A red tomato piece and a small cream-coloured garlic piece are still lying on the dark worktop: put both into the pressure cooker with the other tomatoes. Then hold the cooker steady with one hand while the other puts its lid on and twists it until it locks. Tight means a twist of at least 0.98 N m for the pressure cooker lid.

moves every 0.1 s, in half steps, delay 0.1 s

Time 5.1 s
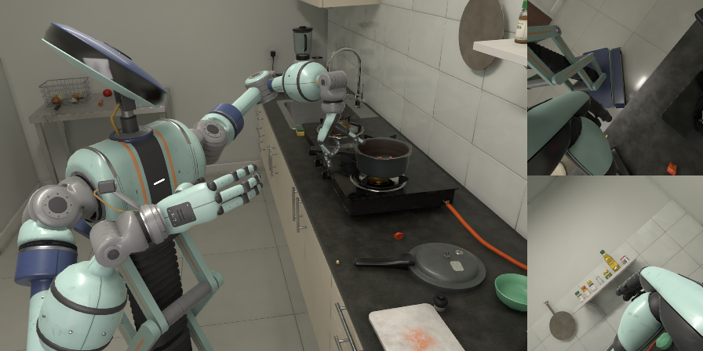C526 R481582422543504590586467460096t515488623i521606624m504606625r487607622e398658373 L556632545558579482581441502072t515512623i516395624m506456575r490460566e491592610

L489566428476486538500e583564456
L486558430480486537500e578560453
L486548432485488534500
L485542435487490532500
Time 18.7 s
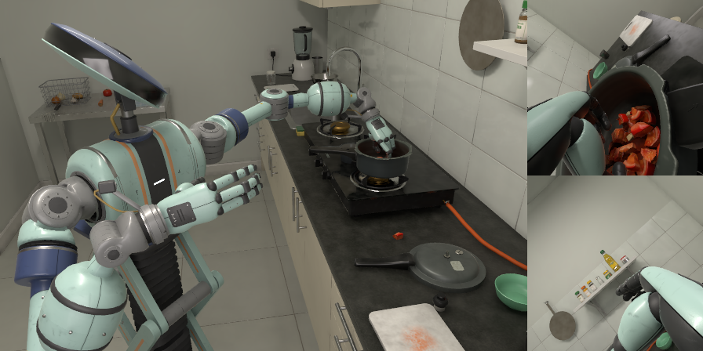C526 R481582422543504590586467460096t515488623i521606624m504606625r487607622e398658373 L598656601528596508472500596031t516485608i516422608m506456574r490460566e501606606

L501412496498500498500
L515412477492498490500
L534424456488496481500
L550444437483496474500
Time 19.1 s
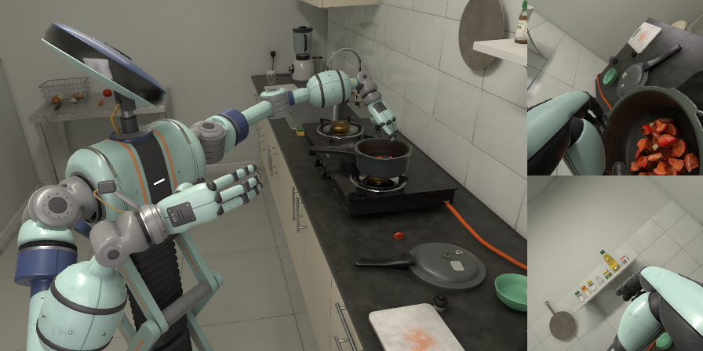C526 R481582422543504590586467460096t515488623i521606624m504606625r487607622e398658373 L600640599531595506472503596031t516485608i516422608m506456574r490460566e502605606

L559462427480496471500
L559470423478494471500
L559474423476492470500
L557476426476490470500
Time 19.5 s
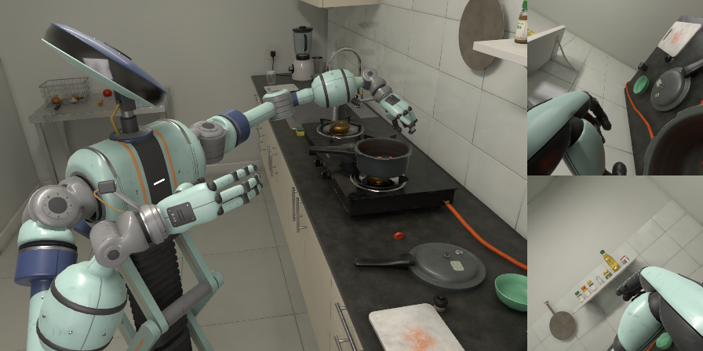C526 R481582422543504590586467460096t515488623i521606624m504606625r487607622e398658373 L613630583549587495471522593031t516485608i516422608m506456574r490460566e505606604

L554476430475488472500
L551476433474486476500
L548480437474484478500
L543484444473480482500
